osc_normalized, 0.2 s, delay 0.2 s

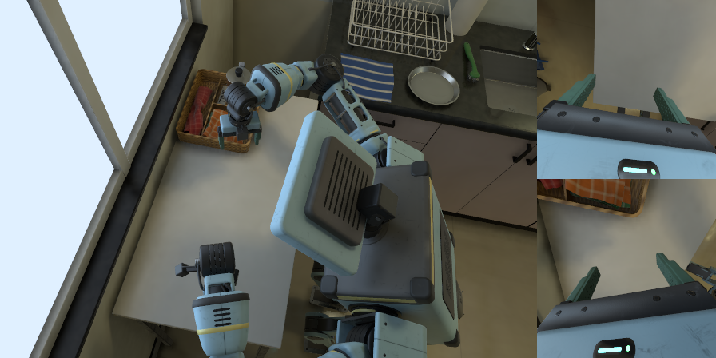R 519 -271 173, 1 -1 -100, -92 -40 -1, 99. L 466 171 168, 0 -1 -100, -1 -100 1, 102. Base. Camera 368 420 1183, 3 -50 -87, -98 -19 7

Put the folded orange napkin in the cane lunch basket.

[-0.130, 0.144, 0.024, -0.003, -0.002, 0.111, -0.99, -0.010, 0.012, 0.033, 0.000, 0.000, 0.000, -0.96, 0.000, 0.000, 0.000]
